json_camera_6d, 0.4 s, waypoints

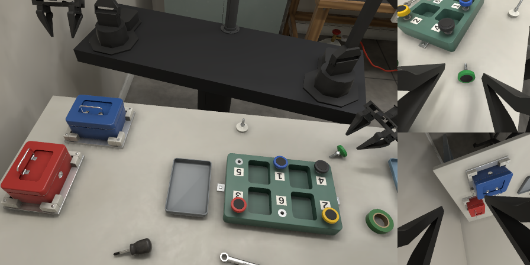R -424 -306 891, -5 95 31, 99 9 -12, 66. L 462 22 852, -68 61 41, -13 -65 75, 60. Camera 748, 2 -62 -78
{"right": {"position": [-0.424, -0.306, 0.891], "rotation": [0.141, -0.304, 0.942, 0.989, 0.092, -0.118], "gripper": 0.066}, "left": {"position": [0.462, 0.022, 0.852], "rotation": [-0.723, -0.458, -0.517, -0.128, -0.647, 0.752], "gripper": 0.060}}

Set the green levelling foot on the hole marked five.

{"right": {"position": [-0.423, -0.306, 0.891], "rotation": [0.141, -0.302, 0.943, 0.989, 0.092, -0.118], "gripper": 0.066}, "left": {"position": [0.462, 0.032, 0.868], "rotation": [-0.650, -0.324, -0.687, -0.259, -0.756, 0.601], "gripper": 0.060}}
